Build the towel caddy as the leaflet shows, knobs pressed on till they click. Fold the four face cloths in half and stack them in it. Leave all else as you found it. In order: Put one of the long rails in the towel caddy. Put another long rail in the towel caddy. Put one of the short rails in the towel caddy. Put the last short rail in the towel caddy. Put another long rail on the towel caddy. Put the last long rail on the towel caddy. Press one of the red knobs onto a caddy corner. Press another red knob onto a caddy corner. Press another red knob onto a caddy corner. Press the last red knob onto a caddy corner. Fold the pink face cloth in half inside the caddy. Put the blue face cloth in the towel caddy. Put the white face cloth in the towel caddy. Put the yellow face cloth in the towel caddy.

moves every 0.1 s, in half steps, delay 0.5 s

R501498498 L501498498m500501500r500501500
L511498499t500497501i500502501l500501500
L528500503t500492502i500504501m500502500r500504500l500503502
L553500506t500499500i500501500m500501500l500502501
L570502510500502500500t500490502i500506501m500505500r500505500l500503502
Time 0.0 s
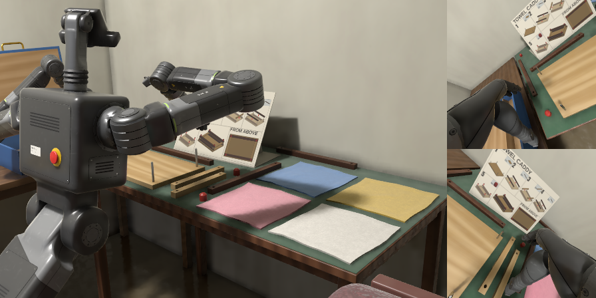C517 R465599641500600500565500576096t515488623i521606624m504606625r487607622l472604602e512556573 L364596702500600500435500424096t515512623i521394624m504394625r487393622l472396602e293597659

L580502511t500499500i500503500m500503500r500502500l501500500
L583504510501502498500t500496501i500503501m500501500r500505500l500502501
L581504509503502499500t500491501i500505501m500502500l500502501
L581504509t500500499i500501500m500501500l500504502
L580502511501502498500t500495500i500504500m500503500r500503500l500503502
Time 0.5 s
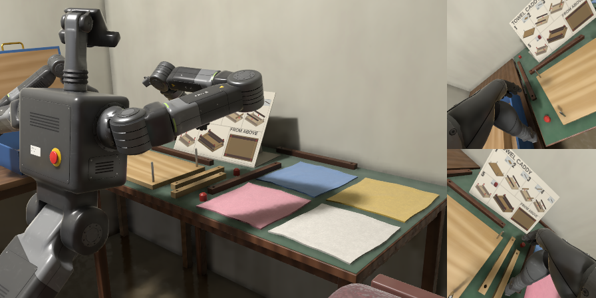C517 R465599641500600500565500576096t515488623i521606624m504606625r487607622l472604602e512556573 L371596703500600500435499424096t515507624i521397625m504395625r488397622l472398604e293591661

L582502512t500504499i500499499m500503500l500501500e563400527
L582504512501502498500t500498499i500503499m500505500r500505500l500504502e573418528
L583504510t500498499i500503499m500505500r500504500e577434527
L583502510501502498500i500505500m500505500r500505500l500503501
L583502510t500496500i500505500m500505500r500504500
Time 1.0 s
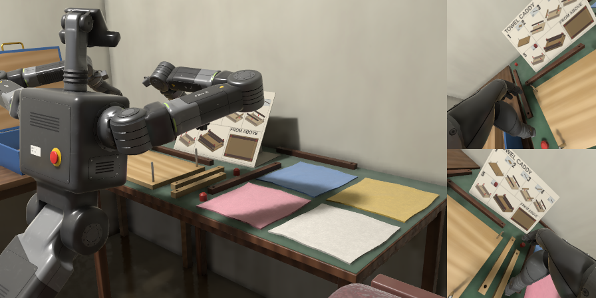C517 R465599641500600500565500576096t515488623i521606624m504606625r487607622l472604602e512556573 L392598707499600500433499425083t515500625i521404626m504399625r488403622l472402606e298562669

L583502510501502498500t500495500i500506500m500505500r500505500l500503501
L583504510t500495500i500505500m500505500r500504500l500503501
L583506510501502498500t500495500i500505500m500505500r500505500l500505501
L580510511t500496500m500505500
L574522511t500496500i500504500m500505500r500504500l500503500
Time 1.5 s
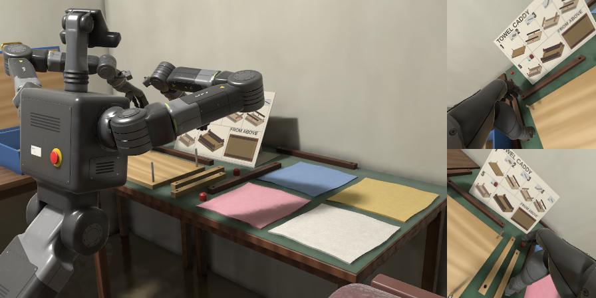C517 R465599641500600500565500576096t515488623i521606624m504606625r487607622l472604602e512556573 L413600710499600500432499427075t515498624i521408625m504406625r488409622l473408608e318540676

L565538508503502499500i500502500m500501500r500503500l500502500e569518520
L554554507t500491500i500505500m500502500l500502500e558532523
L544564508t500498500i500502500m500503500
L537570510t500497500i500502500m500502500r500501500l500501500
L534572507t500502500l500499500
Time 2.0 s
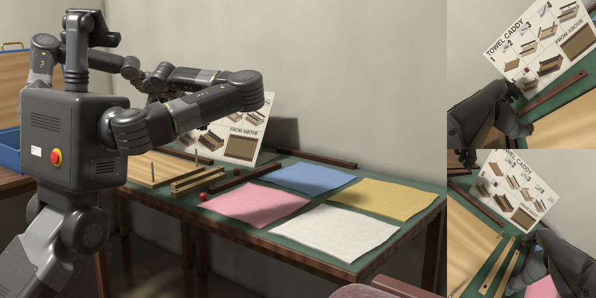C517 R465599641500600500565500576096t515488623i521606624m504606625r487607622l472604602e512556573 L434602714499600499431499427061t515491624i521416625m504414625r488415622l473414609e340533681

L528560505t500499500i500501500r500501500l500501500
L520542502t500501500i500500501m500502500
L512522502
hold
Li500500499
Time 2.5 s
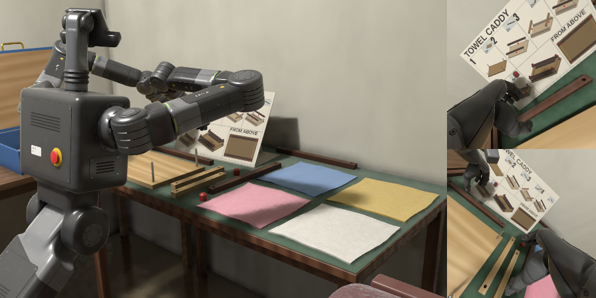C517 R465599641500600500565500576096t515488623i521606624m504606625r487607622l472604602e511555573 L447618717499600500430500428052t515486624i521420625m504417625r488418622l473416609e356539685

Li500500499
hold
hold
hold
L499496497
L499494496
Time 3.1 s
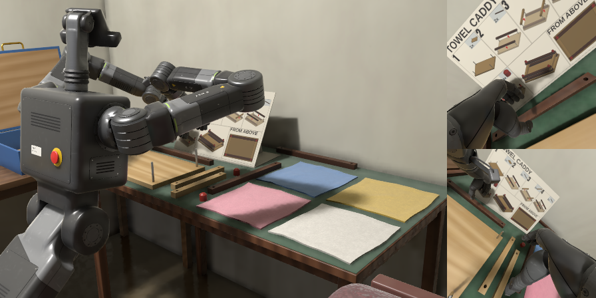C517 R465599641500600500565500576096t515488623i521606624m504606625r487607622l472604602e511555573 L451626718500600500431500428052t515486624i521420625m504419625r488419622l473417609e363544687

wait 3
L501520498t500498500i500502500m500503500r500502500l500502500
L500542500t500495500i500503500m500501500r500505500l500504500
L500554500t500498500i500502500m500502500r500502500l500501500
L502548501t500495500i500502500m500502500r500503500l500502500
L501530498t501487498i500507499m500505499
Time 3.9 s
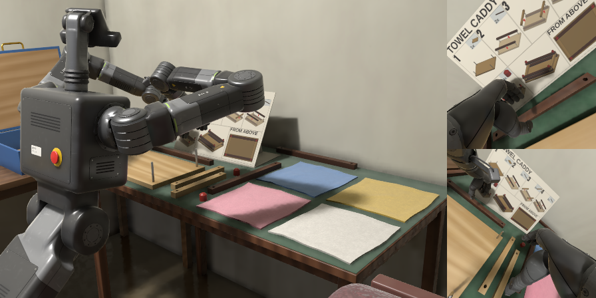C517 R465599641500600500565500576096t515488623i521606624m504606625r487607622l472604602e512555573 L450626717500600500431500428052t515486624i521420625m504419625r488419622l473417609e363544687

Lt500499500i500501500m500501500
Li500500501m500501500
Lt499507501i500498501
hold
L501500498
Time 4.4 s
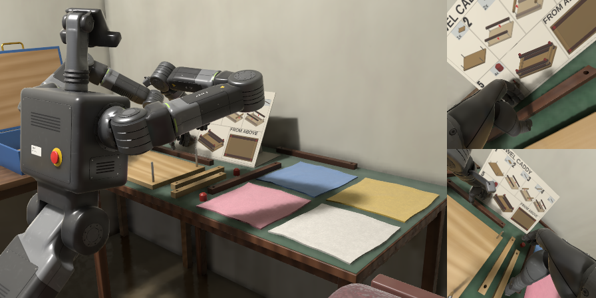C517 R465599641500600500565500576096t515488623i521606624m504606625r487607622l472604602e512556573 L451636718500600500430500428046t515483624i521422625m504421625r488422622l473420609e366548688

L501502498
L501504498
L499506497
L499508497t500499500m500501500l500501500
L499508497
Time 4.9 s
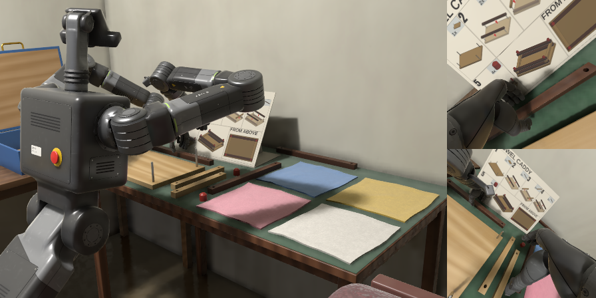C517 R465599641500600500565500576096t515488623i521606624m504606625r487607622l472604602e512555573 L451637718500600500431500428043t515482624i521424626m504424625r488423622l473421609e366549688

L501508498
L501508498e499514504
L501506498i500501500r500501500
L498504499
L499502497
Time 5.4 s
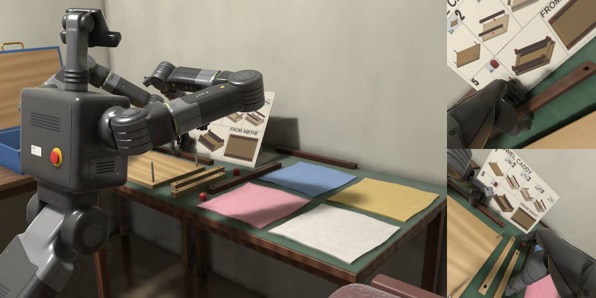C517 R465599641500600500565500576096t515488623i521606624m504606625r487607622l472604602e512555573 L451639718500600500431500428043t515482624i521424626m504424625r488423622l473421609e367550688

L499500497
hold
hold
Lt500495500i500506500m500505500r500505500l500504500
hold
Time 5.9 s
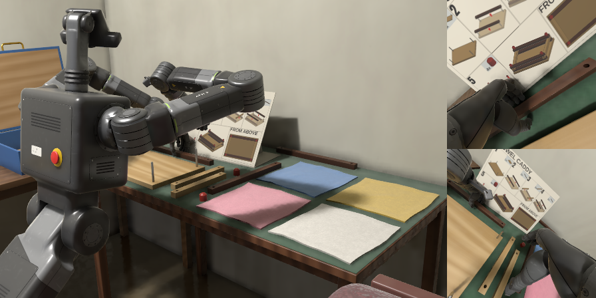C517 R465599641500600500565500576096t515488623i521606624m504606625r487607622l472604602e512556573 L451641718500600500431500428042t515482624i521425626m504425625r488424622l473422609e367552689

Li500506500r500505500l500504500
Lt500496500i500506500m500505500r500505500l500504500
Lt500496500i500506500r500505500l500504500
Lt500496500i500501500m500505500r500505500l500505500
Lt500496500m500505500r500505500l500505500
Lt500496500m500505500r500505500l500505500
